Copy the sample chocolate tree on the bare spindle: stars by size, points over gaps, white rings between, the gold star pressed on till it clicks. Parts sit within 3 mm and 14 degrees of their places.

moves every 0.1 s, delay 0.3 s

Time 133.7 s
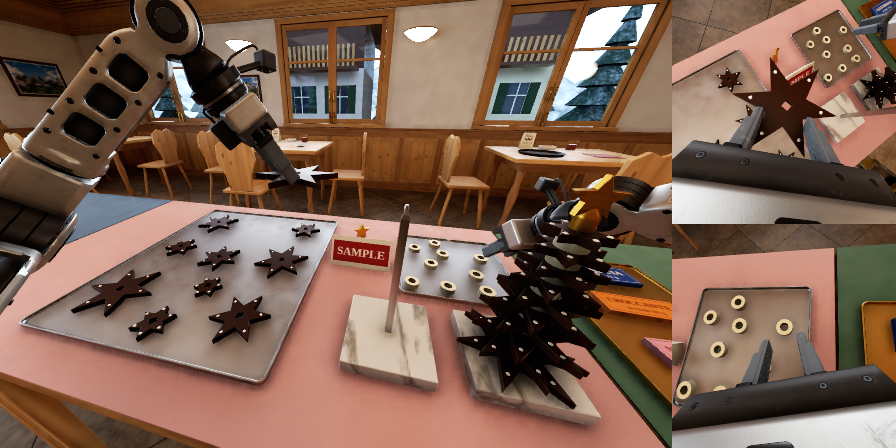C526 R586568354497577564600500505035e616513254 L481522343546584529552501414057e411526306

L537492461500509500500e523486506
L537493461500508499500
L534497463500507499500
L530500468500507500500
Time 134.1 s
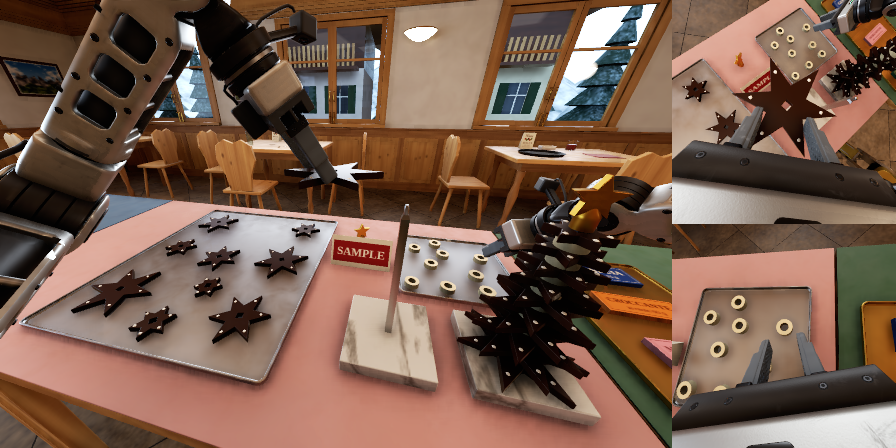C526 R586568354497577564600500505035e616513254 L496518328549584523542501409057e418523309

L522502477499505500500
L514503485
L506502493
hold
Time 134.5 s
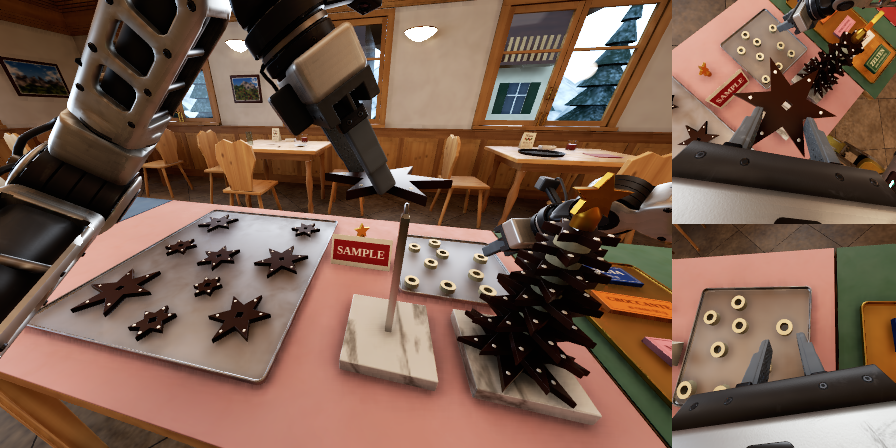C526 R586568354497577564600500505035e616513254 L512516311551584517531501405057e431517312

L500500500
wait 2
R500506506 L501505502
R500512513 L502511504
R500518519 L501515503
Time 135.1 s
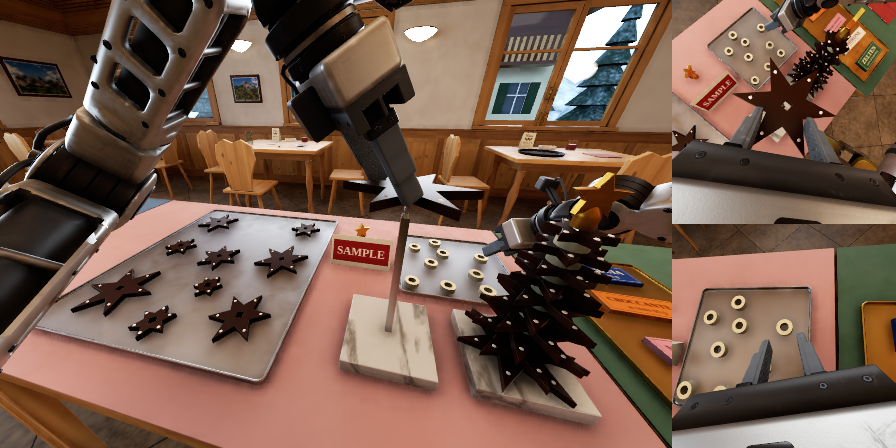C526 R586568354497577564600500505035e616513254 L515517308552584516530500405057e432517312

R500521520 L500515501
R499518516e491505516 L500516500
R500511510 L500520500
R500504505 L500531500
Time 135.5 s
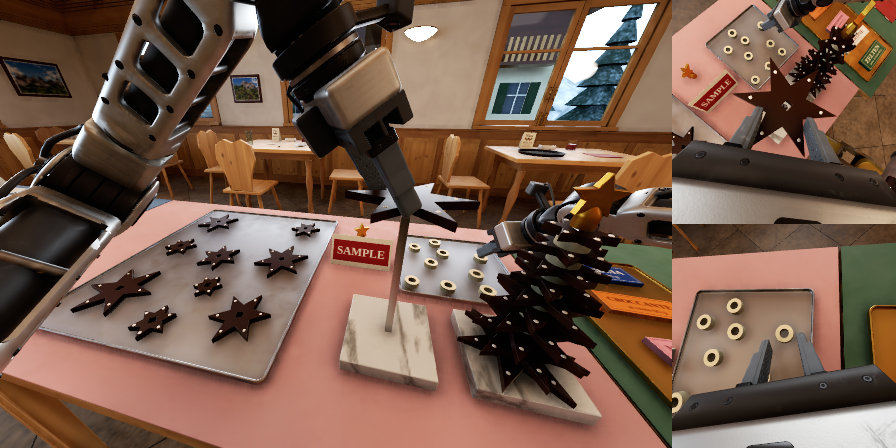C526 R586573359497577564600500505035e614515259 L515521309552584516530500405057e431520312

R500502501500500500465 L500542500
L499549500
R500500500 L499553500
L500554500
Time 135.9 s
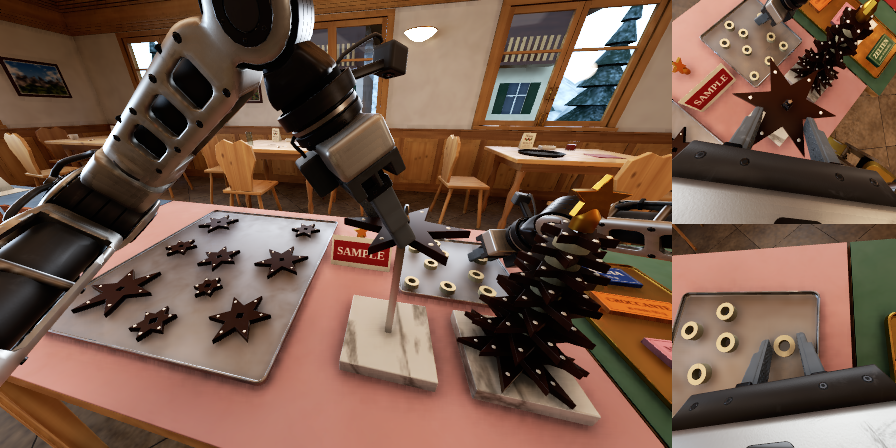C526 R586579365497577564600500505035e611517264 L515535310552584516530500405057e427530313

R500499500 L500553500
R500494500 L500547500
R500488500 L499538500
R499481500 L499527500
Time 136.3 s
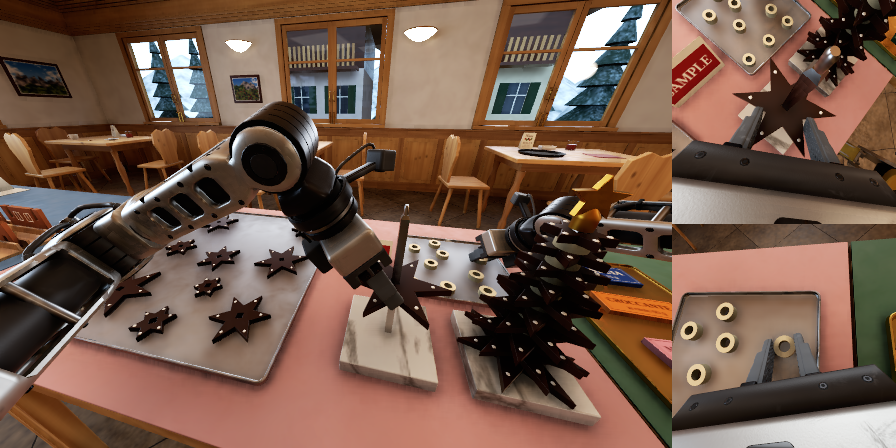C526 R586579364497577564600500505028e611517264 L515558310552584516530500405057e422544311

R498475500 L500517500
R496468501500499500500 L500508500
R494465501500498500500 L500502500500499500519
R491464502e493485500
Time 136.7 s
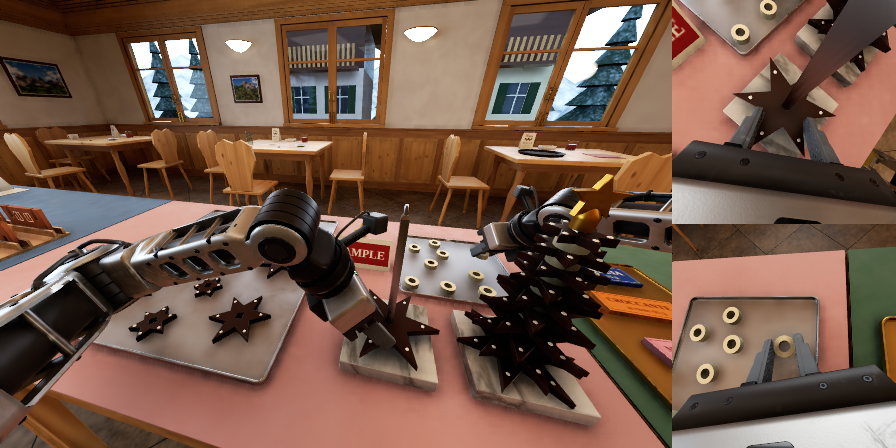C526 R586574364497577564600500505028e611516263 L515572310552584516530500405057e419551309

R489465502500499500500e491484501 L500500500500500500500e499496500
R487466501500498500500e492486502
R486467501 L499499500
R482468501500498500500 L494495500
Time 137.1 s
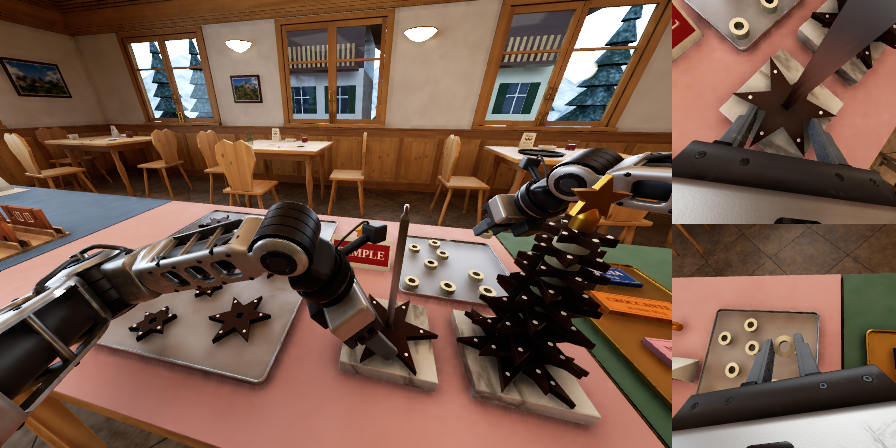C526 R582557365495577564600500507028e609509262 L515574310552584517531500405076e419551309

R480468500 L487488501
R479469498500499500500 L475483507500496500500
R478471497500499500500 L463481513500491500495
R476473495500498500500e487484501 L456483516500488500500
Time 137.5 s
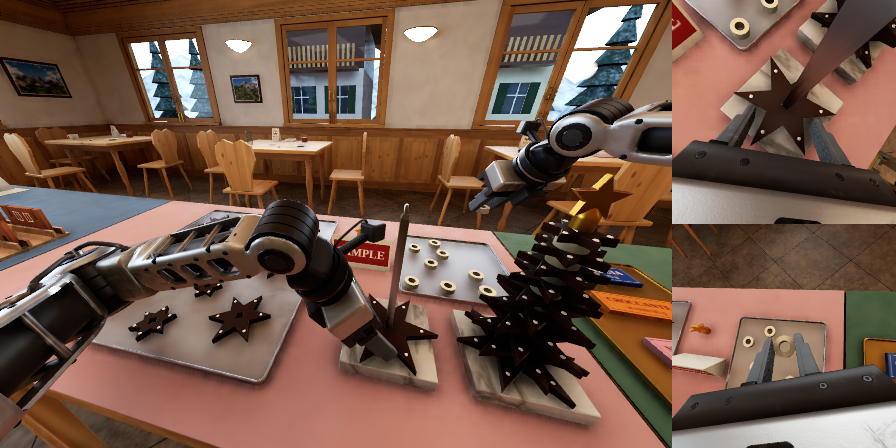C526 R575542365494577564600500510028e605503263 L513573310552584517530500405076e416550308

R475474493 L453486518500487500500
R474476490500499500500 L451489518500487501500
R473478487500498500500 L450492517500486501500
R474480484 L450493515500486500500
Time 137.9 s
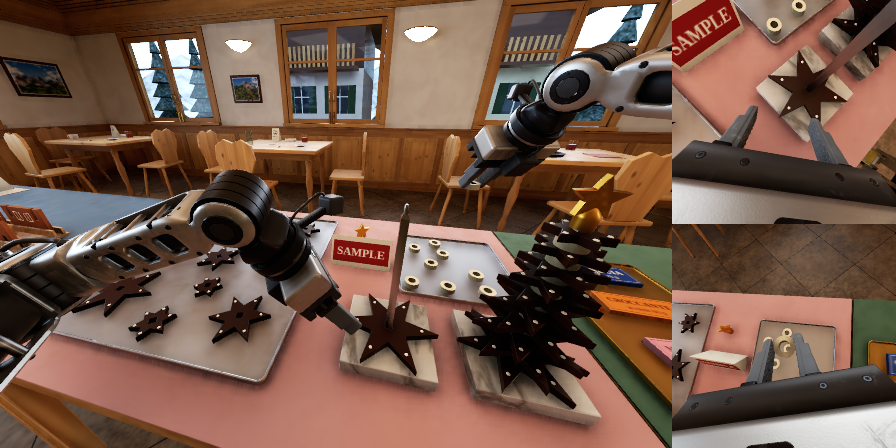C526 R567531364492577564599500512028e601499264 L499566314550584523541500409071e405546302

R474481482500498500500 L449493514500486500500
R475484479 L448495512500486500500
R476487476500499500500e495486489 L448496511500487500500
R477489473500498500500e497486488 L447496509500487500500
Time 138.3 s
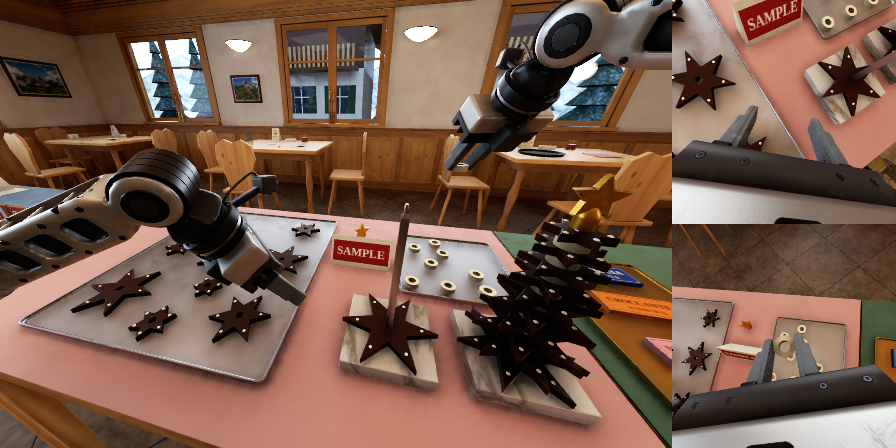C526 R554520357491576564599500514028e596492262 L474561322543584534561500421071e385541283

R478491472499498500500e499489488 L447497507500486501500
R480493471e499491488 L447498505500486501500
R480495470500498500500e500492487 L446499503500486500500
R480497469e501492487 L446499501500486500500
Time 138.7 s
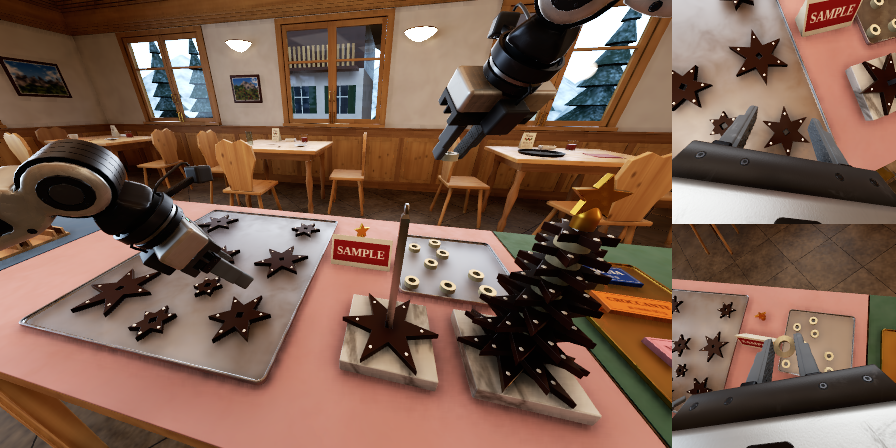C526 R544515348490576564599500516028e595487258 L454559326537584541574500433071e376536267

R481499468e500492488 L447500499500486500500e498488458
R481501469499498500500e499492489 L447502497500486500500
R480503470e498493489 L446503496500486500500
R480505471e497493491 L446505494500487501500
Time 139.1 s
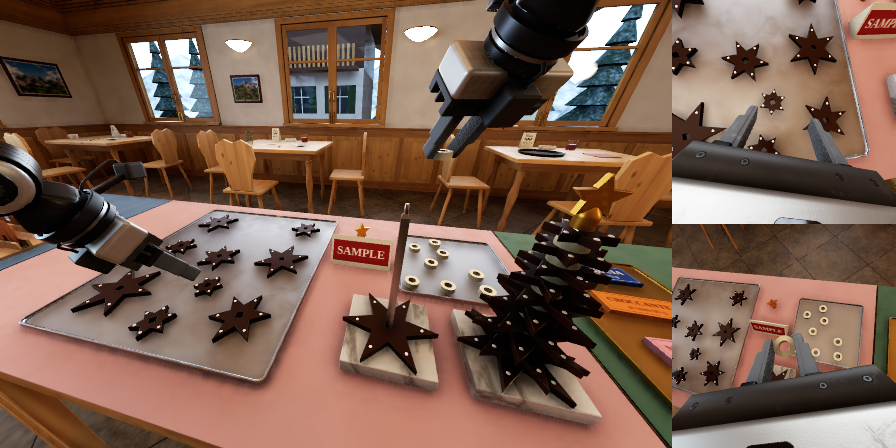C526 R535512332488576564598500518028e595482251 L427558327525584548588500453071e372528241

R480507474500499500500e495493493 L448507493500487500500
R481507479500498500500e495494495 L453511494500487500500
R484506483e494495497 L461514496500489501500
R489505489 L475514500499493501500
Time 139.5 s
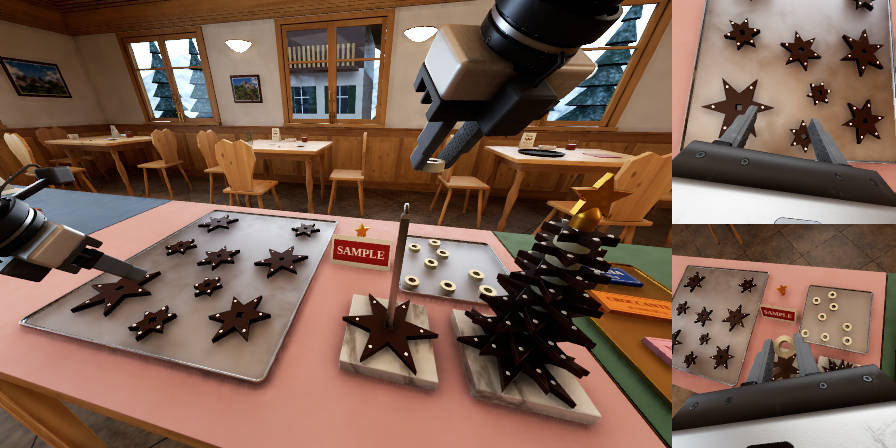C526 R526514319487577563598500520028e594479247 L403560325515584553596500472071e374524226

R493504493 L489513503499496500500
R496502497 L496508504
R498500499
R499500500
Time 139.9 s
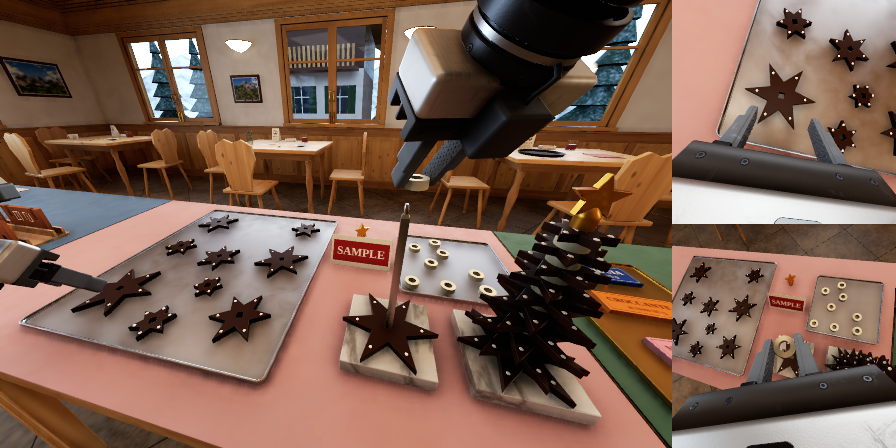C526 R520516313486577563598500522028e592477246 L390565323508584554599500485071e375524222

L501500500
hold
hold
R500506501 L501507503
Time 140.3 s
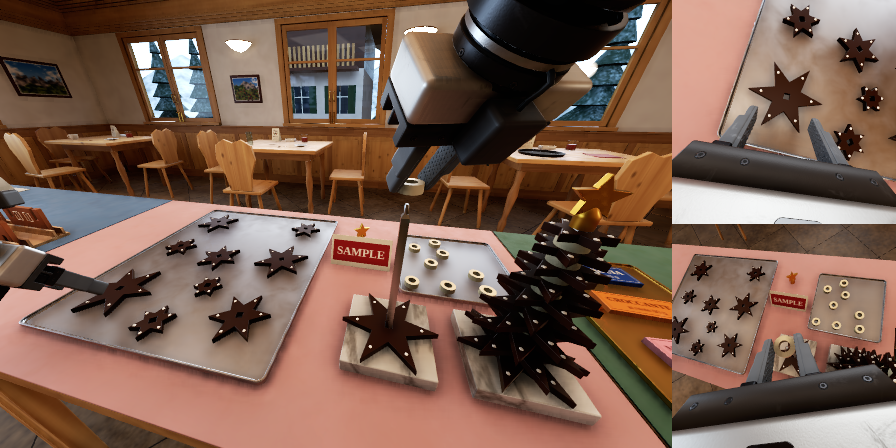C526 R519517312486577563598500522028e592477246 L389567324507584554599500486071e375523223

R500513502 L502514506
R501516502 L503521510
R501516500 L503523512
R500516500 L502519510
R500519500e500501502 L501512507
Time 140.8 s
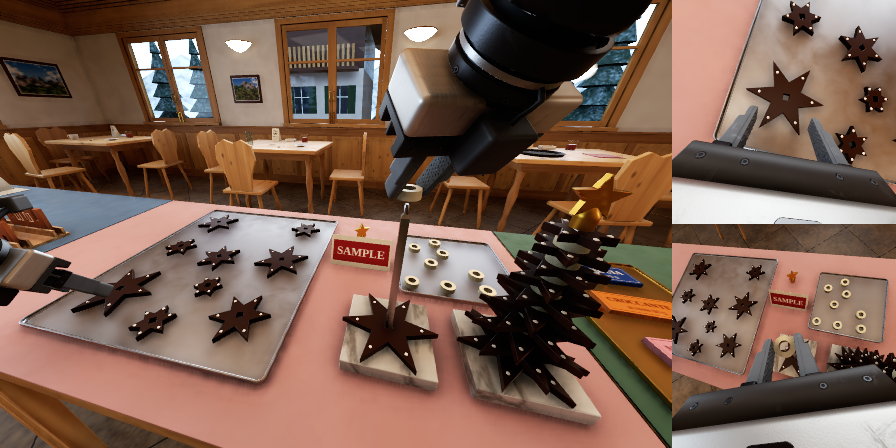C526 R519521312486577563598500522028e592478247 L389571326507584554599500486071e374524226

R500529499e499501504 L500506503
R500540500e498503509 L500502501501500500460
R500548500e496505514 L500500501501500500460
R500552500e494507518 L500500500500500500460
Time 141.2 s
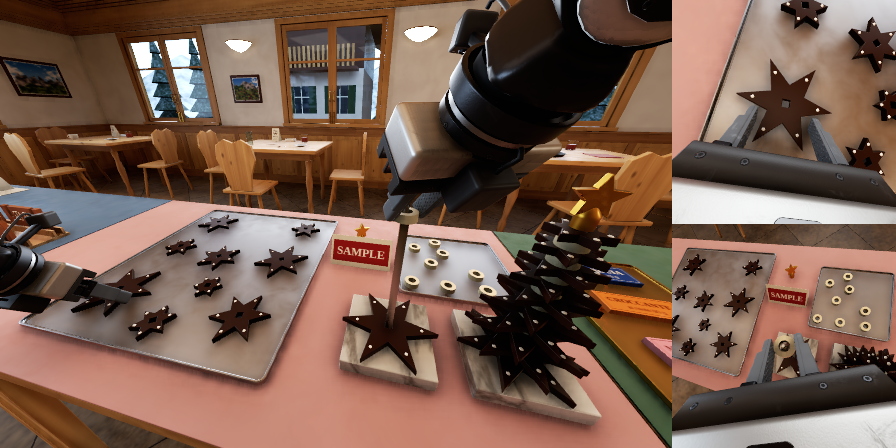C526 R519527312486577563598500522028e592478248 L390578330507584554599500486071e373524230

R500553500e491508522 L500500500500500500490
R500551500e490511525 L500499500500500500490
R500544500e491513525 L501495500500500500490
R500536499e493514522 L502490500
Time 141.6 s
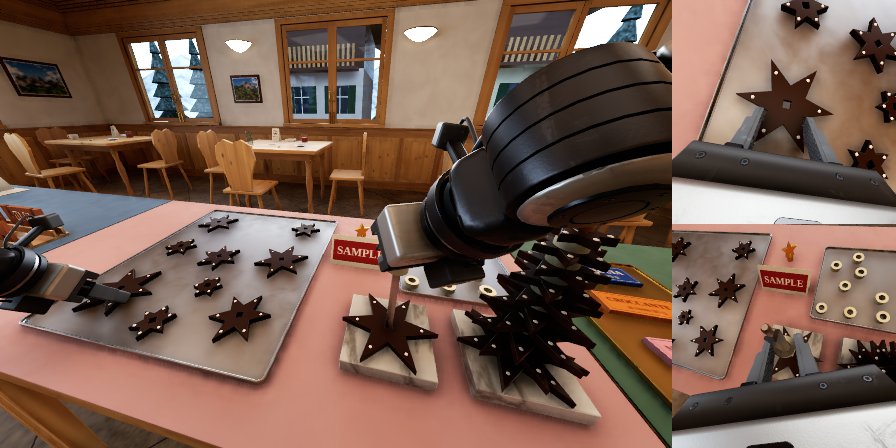C526 R519550312486577563598500522028e589481257 L390579330507584554599500486056e373524230

R500525499e496512516 L504484501500502500500
R500516500e498508510 L508479502500505500500
R500508500e499504506 L514474502500509500500
R500503500500500500515e500501502 L519471503500511500500
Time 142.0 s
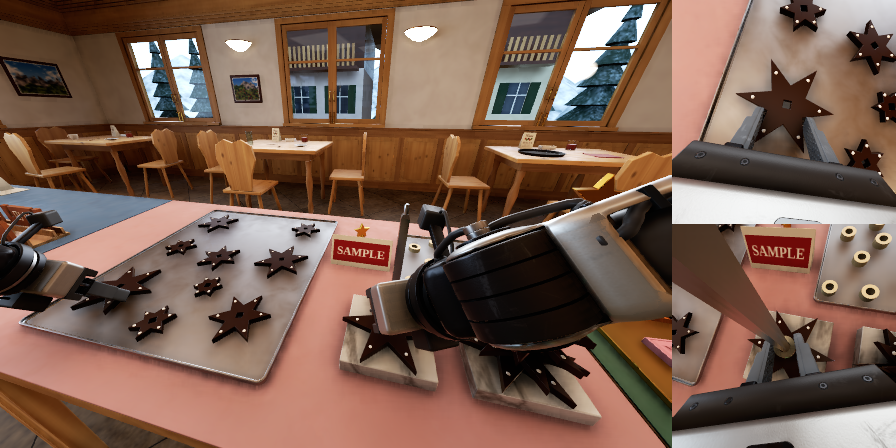C526 R519569312486577563598500522028e586487266 L391576330508584554599500486055e373525230

R500500500500500500510 L523471503500512500500
R500500500 L525473503500512500500
L526474502500512500500
R501499500 L527475501500512500500
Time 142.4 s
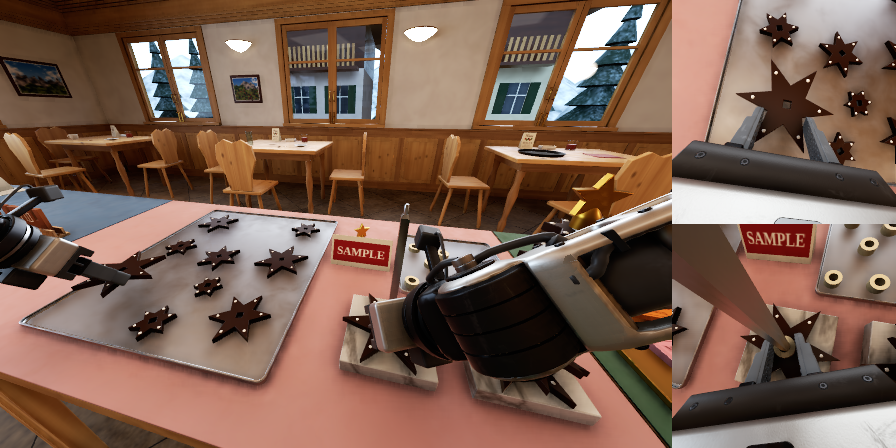C526 R519572312486577563598500522041e585488268 L397564331515584552596500472055e372526234

R502492495 L528476501500512500500
R503481489 L528477501500512500500
R506467486500498500500 L529477499500512500500
R508456487500497500497e520482460 L529478499500511500500
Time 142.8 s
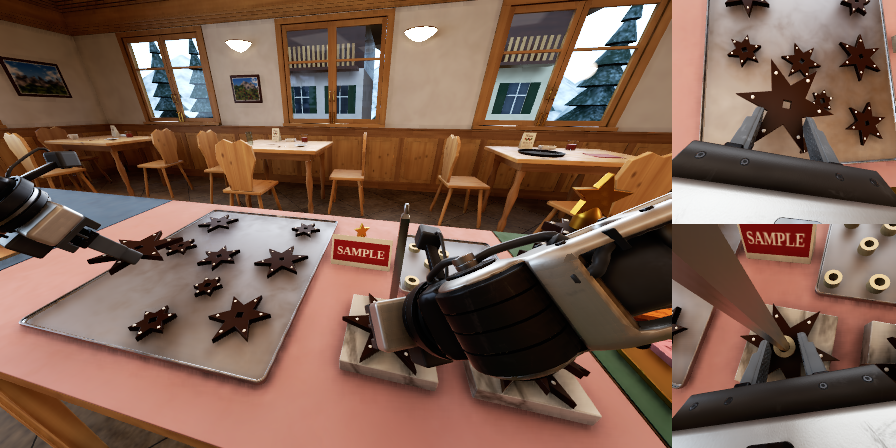C526 R519571312486577563598500522038e586487266 L409553332524584549589500455055e372529242

R510450489500497500500 L530479498500511500500
R511448494500497500500 L530479498500512499500
R512447499499497500500 L531480497500512499500
R513447504499497500500 L531481497500512500500
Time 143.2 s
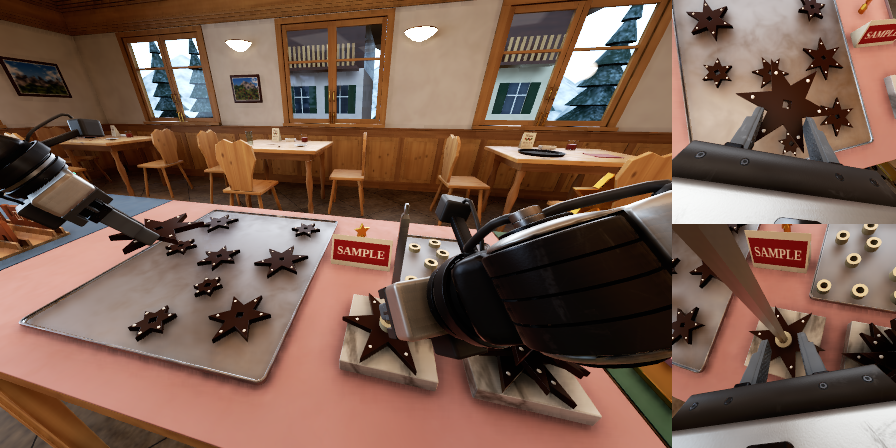C526 R522558307485577563597500524038e592482255 L420544332531584544581501442055e372531252

R515448508500497500500e514505483 L531481496500512500500
R517449511500497500500e509504488 L532481495500512500500
R518451515500497499500e506504495 L532482494500512500500e517496531
R519453520500497499500e502503501 L532483494500512500500
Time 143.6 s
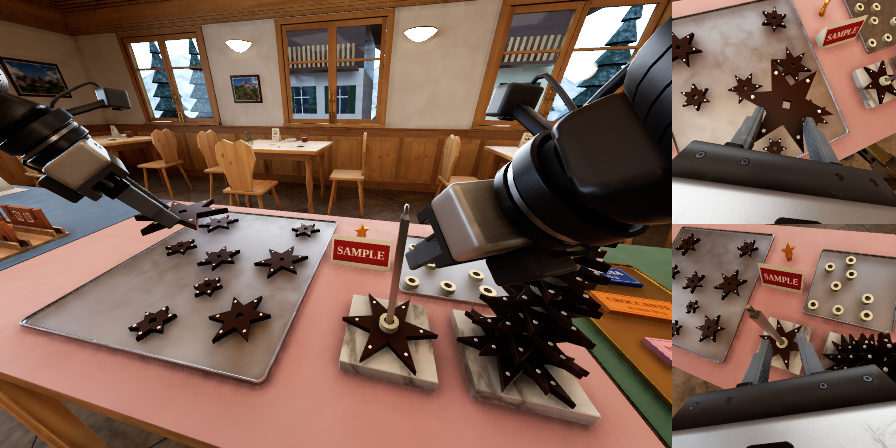C526 R528532306481577561596500529035e603483240 L436534331540584537568500426055e378535271

R522458525500497500500e500502506 L532484494500512500500
R525464530500496500500e499503510 L533485493500512500500
R528475537501497500500e498505515 L533485492500512499500
R529488542501497500500e498507518 L533486492500512499500
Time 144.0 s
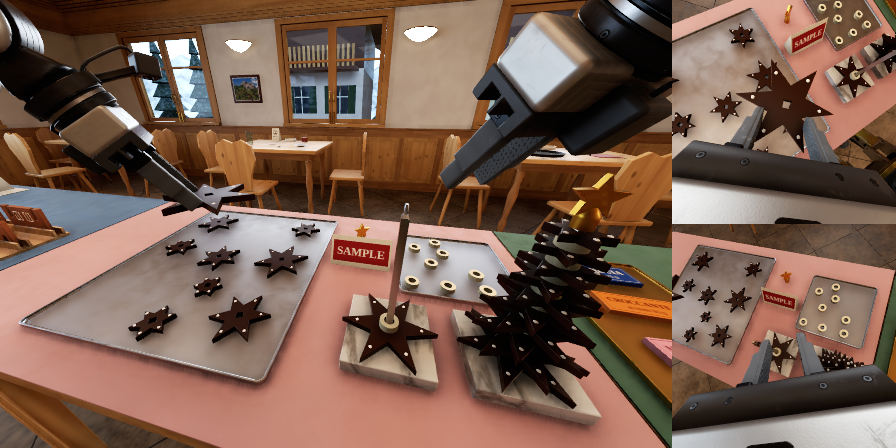C526 R535513312479577560594500533035e605484239 L448527328545584530555500416056e383533282

R529503543501497500500e500510520 L533487492500512500500e520487518
R527516542500497500500e502514521 L533488491500512500500e519485515
R525527539501497500500e504517520 L534489490500512499500e521488515
R522535536501497499500e505519518 L534491490500512499500
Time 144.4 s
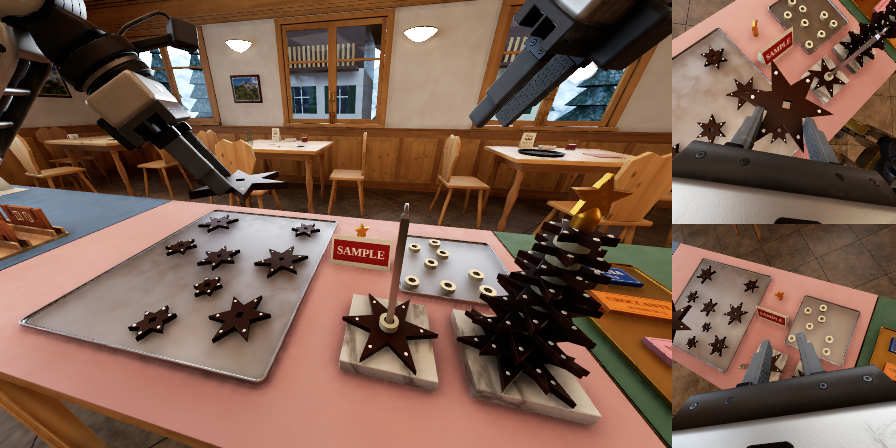C526 R548501330475577559592500539035e604488247 L464520325550584520536500407056e395528295

R519540533501497500500e505520517 L534492490500512500500
R516542530500497500500 L534493490501511500500
R515545527500497500500 L534495490500511499500
R513546525501497500500 L534497490500512499500
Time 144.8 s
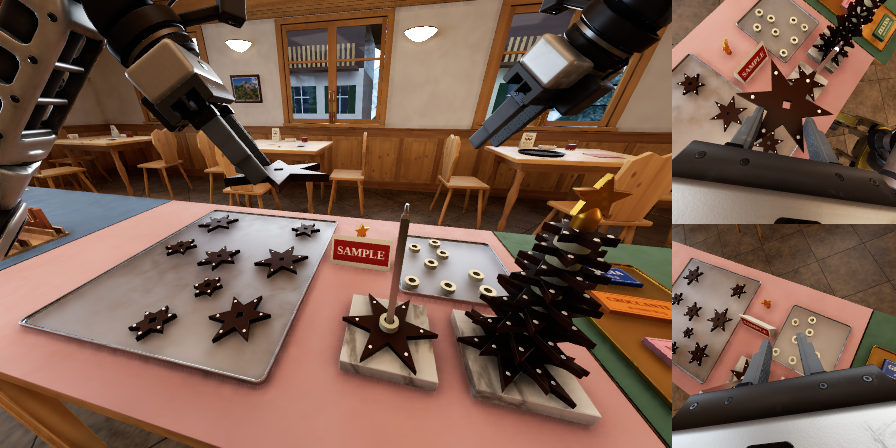C526 R558512346473577558590500543035e605494254 L477516321553584511521500402056e403524301

R512547524501497500500e502522514 L535499491500512500500
R511548523500497500500e500522514 L535501491500512500500
R509549521500497500500e499524516 L533503491500512500500
R508550520500497500500e498525515 L531505492500511499500
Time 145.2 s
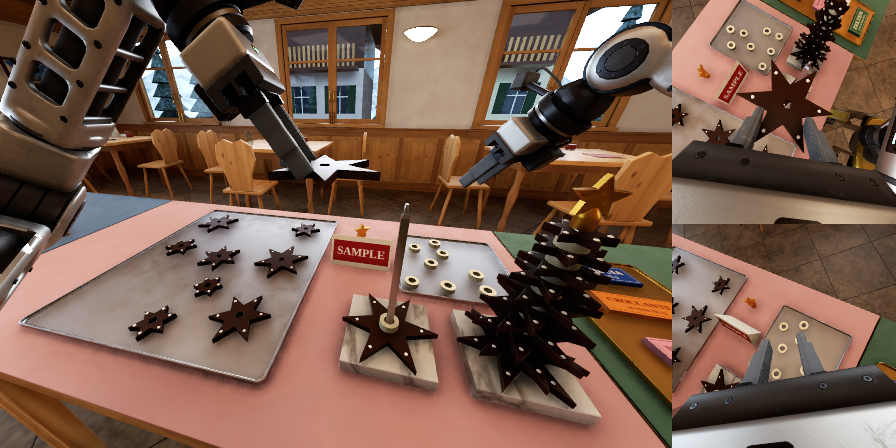C526 R564532358470577556588500547035e607504261 L493514317554584502503500400056e415521307

R506547518500497500500e495524516 L527506494500509499500
R504541516500498500500 L521506496500507500500
R501530512501499500500 L515505497500504500500
R500518508 L509503498
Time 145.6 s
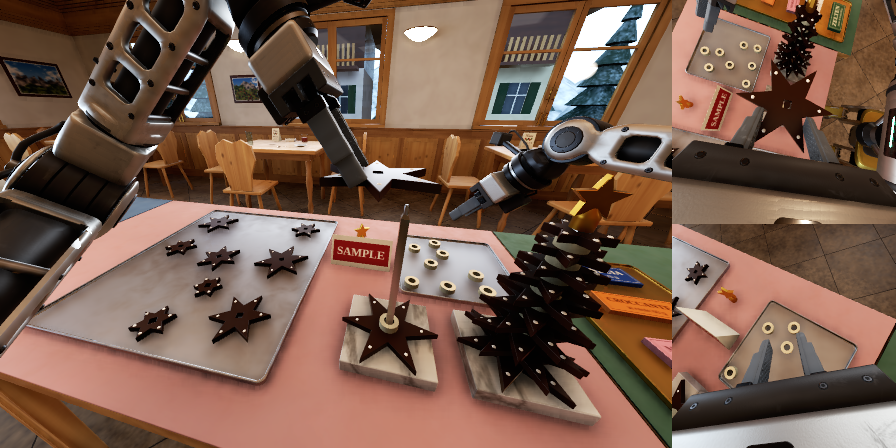C526 R568554368467577555586500552035e606515268 L507515313553584492485500401056e427520311

R499508504 L504501499
hold
L501500500
hold
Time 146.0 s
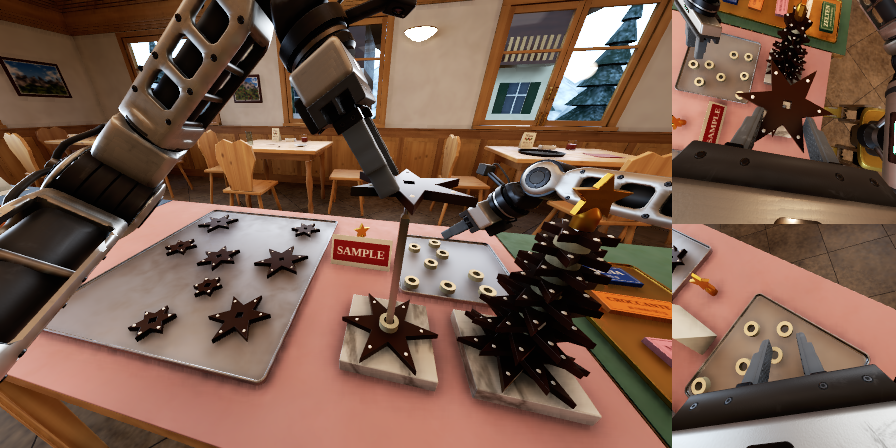C526 R569568373465577554584500554035e604522273 L515517312553584488478500402056e433520313

hold
hold
R497506504 L499506500
R494513509 L499512500
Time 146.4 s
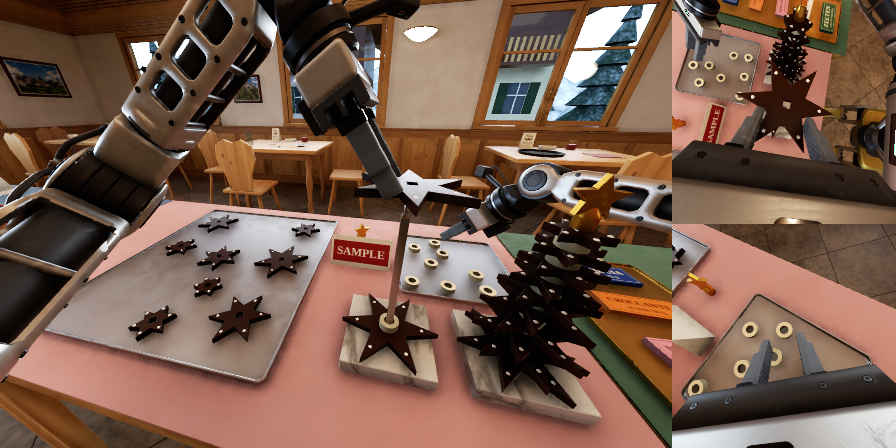C526 R569568374466576554584500554035e604523273 L515517312553584488478500402056e433520313

R491519513 L499514501
R491520515 L499515500
R492517512 L500516500
R495511508 L500518500
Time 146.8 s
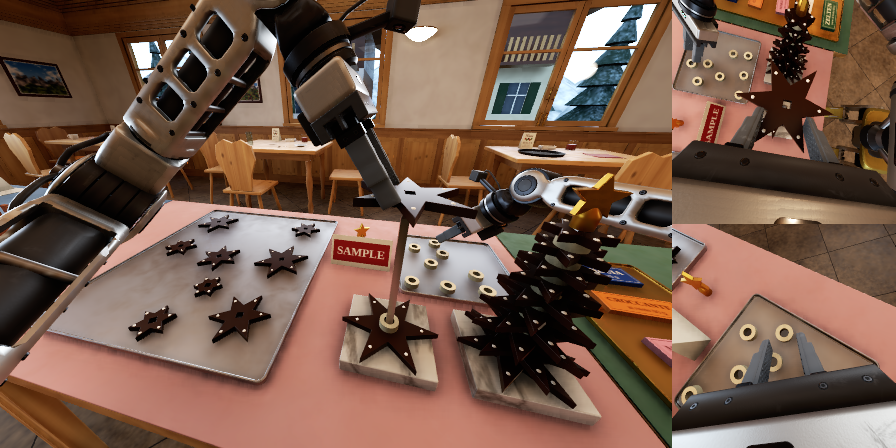C526 R567573377465577554584500554035e601526277 L515522312553584488478500402056e432523313

R498505504 L500526500
R499502501500500500465 L500537500
L500545500e486525498
L500549500
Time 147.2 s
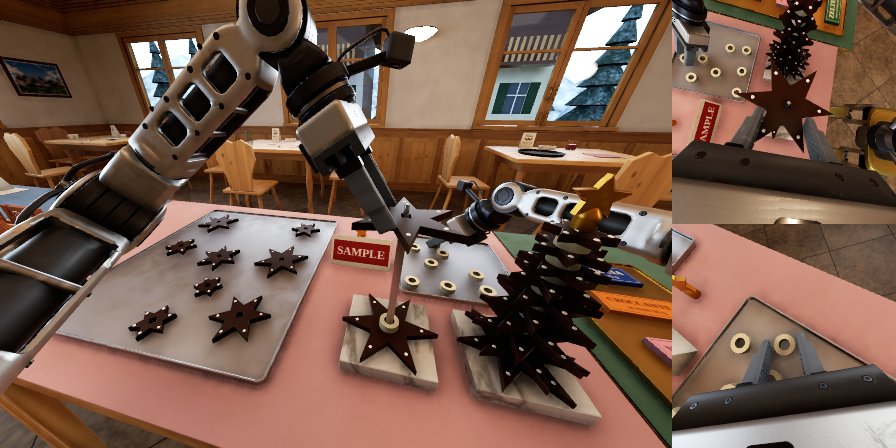C526 R564578381465577554584500554035e596530280 L515531312553584488478500402056e429529313

L500550500
R501498500 L500549500
R500492500 L500542500
R500484500e499490500 L500533500
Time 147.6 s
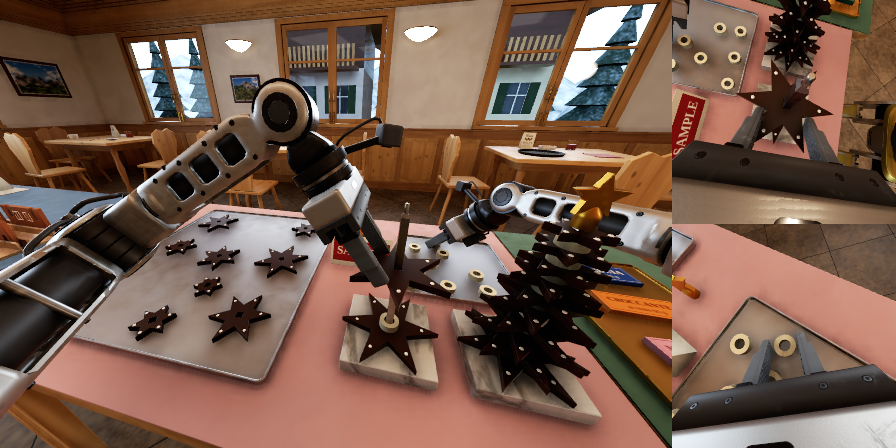C526 R564578381465577554584500554035e597530280 L515552312553584488478500402056e423541312

R499472499e499483498 L500523500
R499464498e499480497 L500515500
R497458496 L500507500
R496456494500501500500 L500502500500500500517
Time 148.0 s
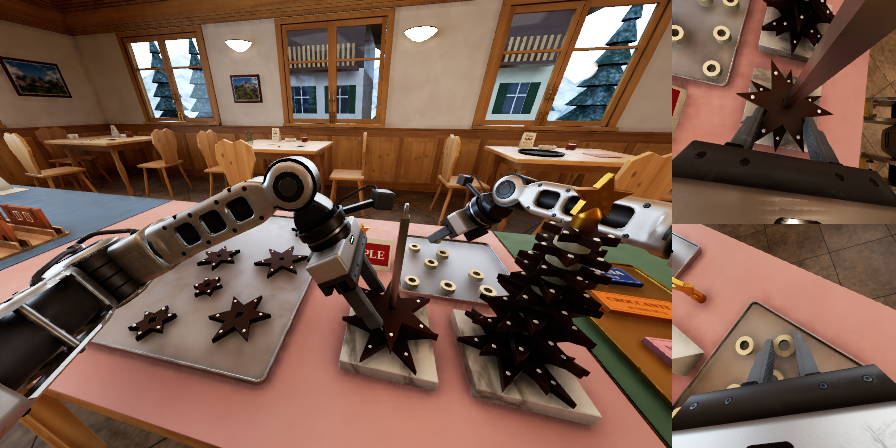C526 R564574381466577554584500554027e596528280 L515566312553584488478500402056e421549310

R494456491
R493457489499501500500
R491458486499501500500e499475490
R488459483500501500500e500474488 L499499500
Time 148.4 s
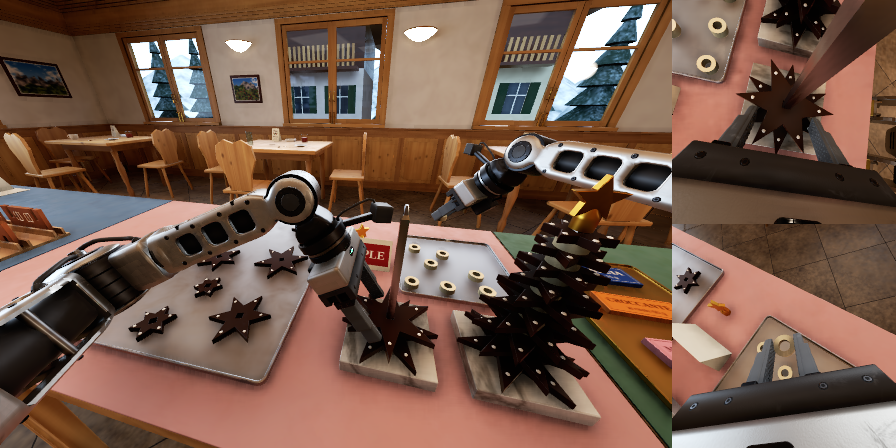C526 R563555379466576555585500553027e596519279 L515569312553584488478500402073e420551309

R486462480e502477486 L494493502
R485465477500501500500 L488486505500499500500
R483467474 L479482510500494500500
R481470472 L471480515500488500496
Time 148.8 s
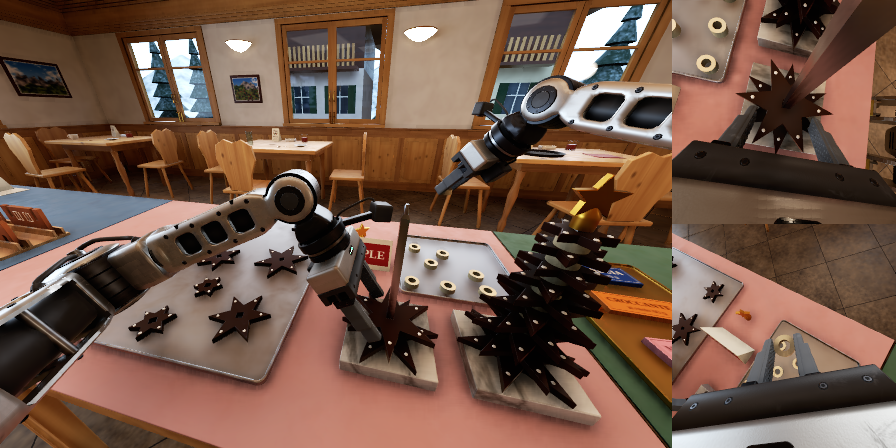C526 R557534371467577555586500551027e597506273 L514568312553584488478500402073e419550309

R479474470500501500500 L465483520500484500500
R478477468e502481481 L463489523500482500500
R477481466e501481481 L463494524500481500500
R476484465499501500500 L462496525500481500500
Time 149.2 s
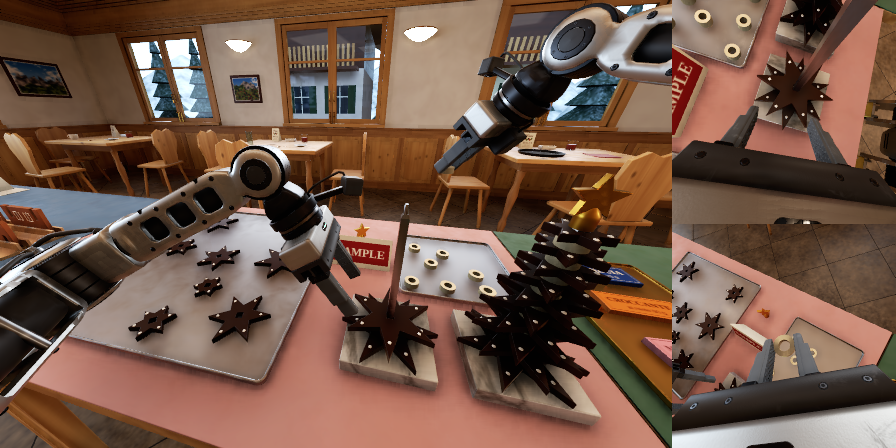C526 R550522360468576556586500550027e598500267 L504561317554584495491500400068e413547307

R476488464 L462499526500481500500e473493479
R475492463 L462502527500481501500
R475495462500501500500 L463504527500482501500
R475498463 L464505528500482500500
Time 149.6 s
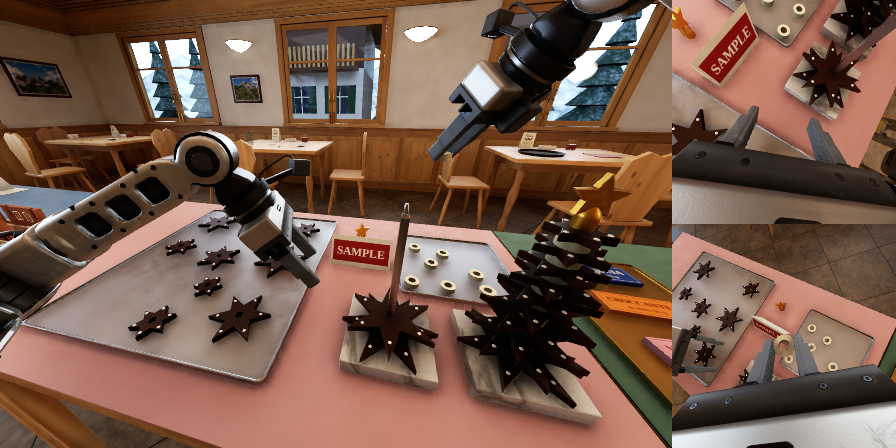C526 R540514345469577556587500549027e599492259 L487558328554584511519500402069e399545299

R475502463e497488484 L464507528500481500500
R476505464499500500500 L465509528500481500500
R478507467499501500500 L469512526501483500500
R482508473 L475514524501485500500
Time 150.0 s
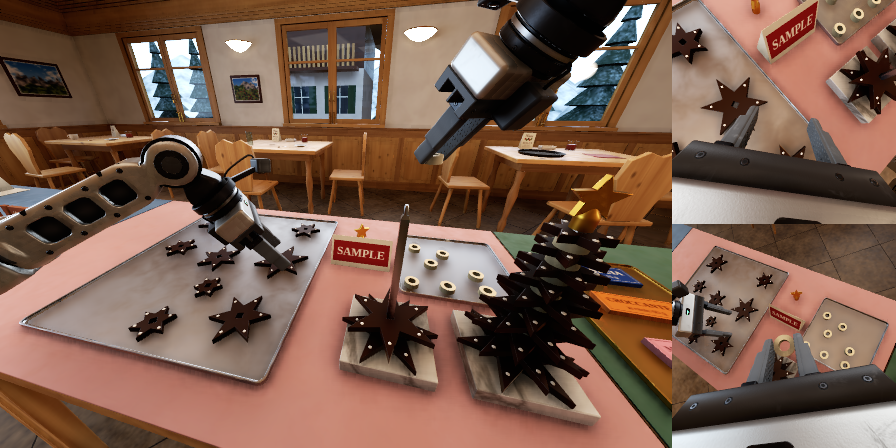C526 R528513326470576557588500547027e600485250 L469560341547584527550500413069e389543288

R487508480 L485513518500490501500
R491505487 L494510511500495501500
R496503494 L499506505
L500502502
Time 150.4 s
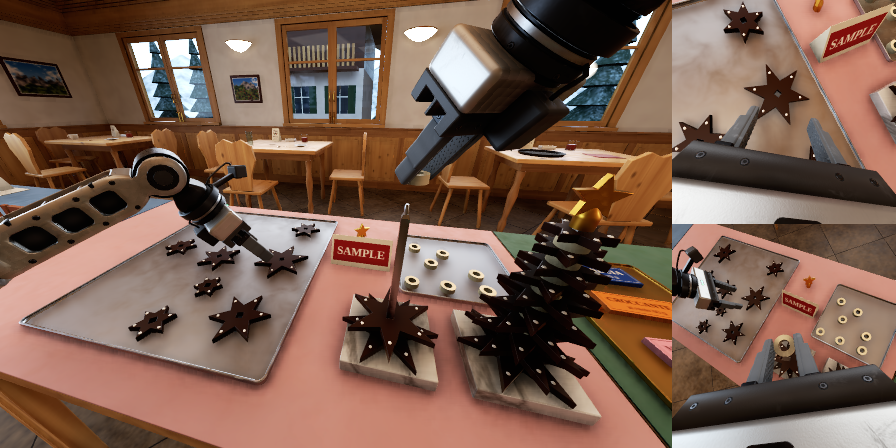C526 R521516315471577557589500546027e599482246 L458565351541584536566500425069e386544285

R500500500
hold
L500500500
hold
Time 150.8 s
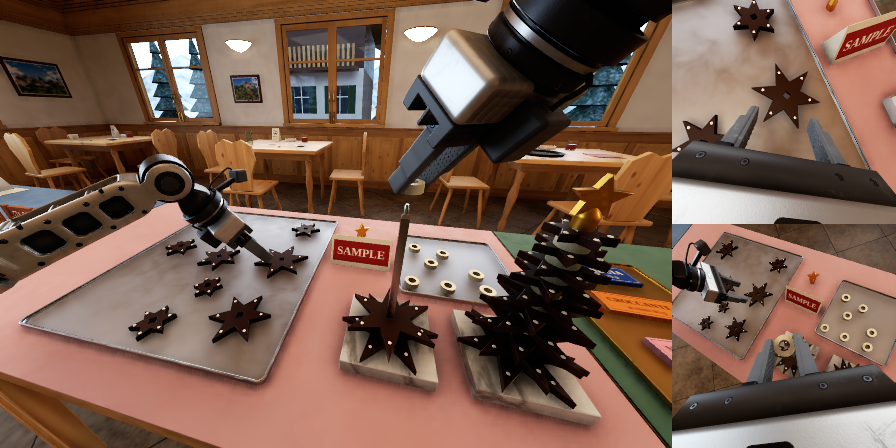C526 R519517312470577557588500547027e598481246 L457567353539584537568501427069e386544285

hold
R500506500e499498498 L503507502
R499512500 L507514505
R499514500 L510521507500499499500
R500515500 L511524508
R500515500 L509519508
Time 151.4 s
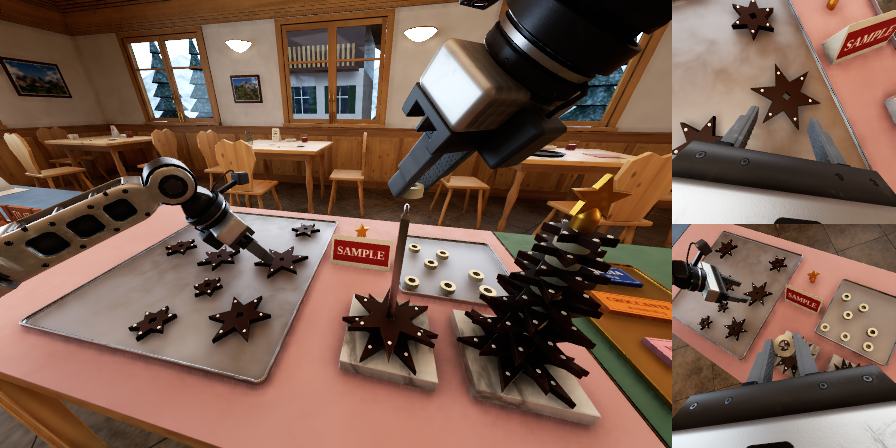C526 R519519312470577557588500547027e598481245 L458569354539584537568501427069e387545285

R500517500 L506512505
R500525499 L502506502
R500534500e500503504 L501502501500500500460
R500542500e498502507 L500500500500500500460e500497501
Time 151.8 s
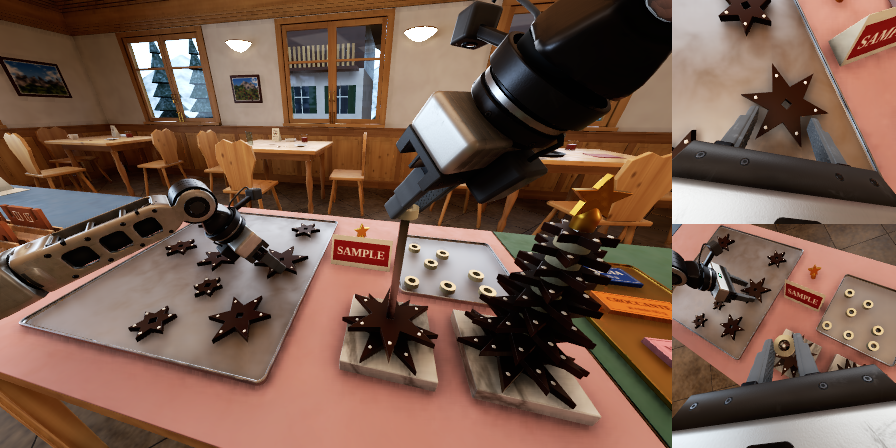C526 R519525312470577557588500547027e598482246 L462578357540584538569500427069e389549288

R500547500e497503511 L500500500500500500460
R500549500 L500500500500500500490
R500548500 L500499500500500500490
R500541500 L500496500500500500490
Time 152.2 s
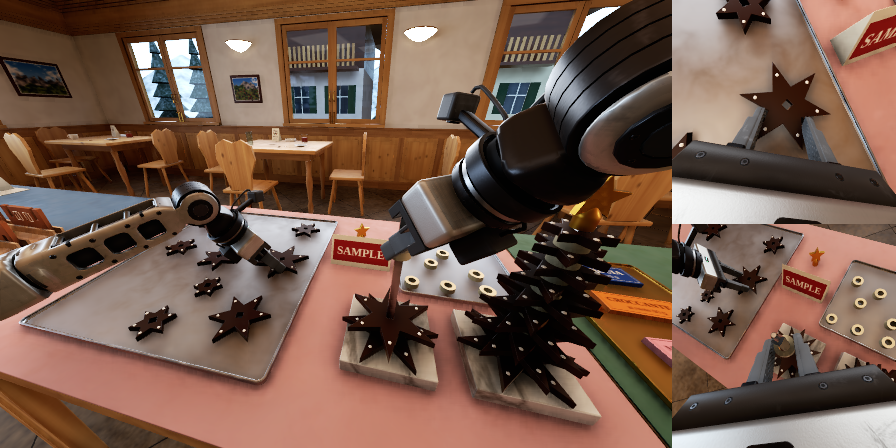C526 R519541312470577557588500547027e598483249 L463579357540584538569500427053e390549288

R500532499 L501491500
R501522499e497507512 L501485499500501500500
R501514500e498504508 L502481498500502500500
R500507500e499503504 L504475496500503500500
